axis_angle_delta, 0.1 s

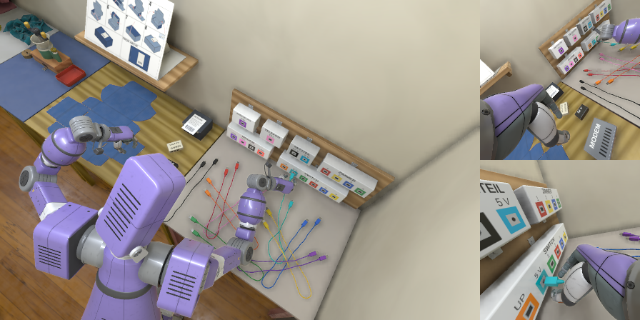R 636 -465 88, 75 -24 -62, -30 -95 0, 14, tips 15 28 124, 14 71 126, 6 43 74, -10 40 67. L 459 219 263, 0 -1 -100, -82 57 -1, 15, tips 15 -25 124, 15 -68 125, 6 -43 75, -10 -40 67. Base. Camera -33 -281 1251, 51 5 -86, 27 -96 10

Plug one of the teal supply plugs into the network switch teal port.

right position: -0.5 0.0 0.1; rotation: -0.20 -0.25 0.95 0.1; gripper: 1.2; thumb: 0.0 0.0 0.0; index: 0.0 -0.4 -0.1; middle: 0.0 0.1 0.0; ring: 0.0 0.0 -0.1
left position: 0.0 0.0 0.0; gripper: 1.6; thumb: 0.0 0.1 0.0; index: 0.1 0.0 0.0; middle: 0.0 0.0 0.0; ring: 0.0 0.0 0.0
base: 0.0 0.0 0.0
